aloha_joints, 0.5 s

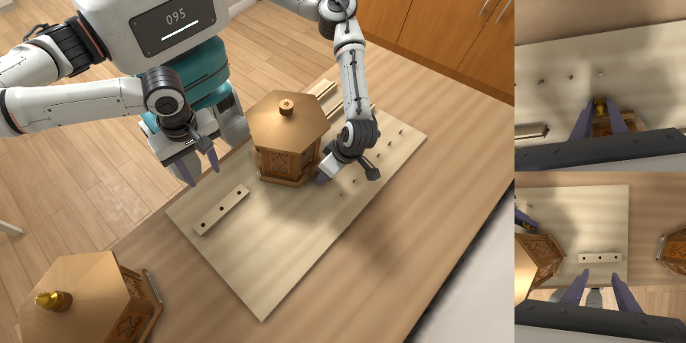R joints 117 39 -111 115 -72 79 75, 397 -149 212, 0 0 -100, -8 -100 0, 54. L joints 84 17 -108 55 106 -81 -138, 527 151 26, -23 -2 -97, 11 -99 0, 30. Torso joints 368. Base. Camera 776 -225 781, -45 27 -85, 62 78 -8
[1.465, 0.302, -1.878, 0.964, 1.843, -1.409, -2.415, 0.24, 2.044, 0.678, -1.931, 2.000, -1.257, 1.381, 1.303, 0.42, 0.368, 0.000, 0.000, 0.000]

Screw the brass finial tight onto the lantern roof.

[1.522, 0.324, -1.863, 0.999, 1.865, -1.455, -2.399, 0.18, 2.043, 0.678, -1.932, 2.001, -1.260, 1.379, 1.304, 0.42, 0.369, 0.000, 0.000, 0.000]
